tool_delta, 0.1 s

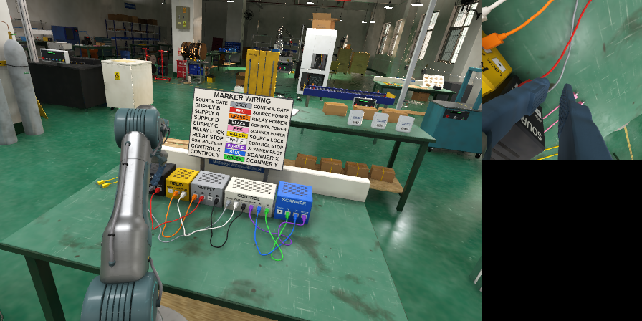R -350 584 981, -19 97 -17, -80 -25 -55, 21. Base. Camera 1481, 3 41 91, 100 -8 0

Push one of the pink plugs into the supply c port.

R495513498500512455500 B500500500
